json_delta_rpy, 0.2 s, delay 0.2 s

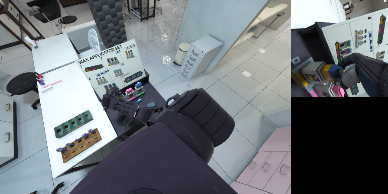R 510 -162 151, -3 -53 -85, 99 -13 5, 19, tips 11 22 104, 20 53 105, 5 54 105, -9 36 47, -18 35 42. Base. Head -44 61. Camera 98 -47 783, 35 -34 -87, -69 -72 0

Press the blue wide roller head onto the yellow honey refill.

{"arm": {"position": {"x": 0.5, "y": 0.2, "z": -0.4}, "grip": 0.04}}
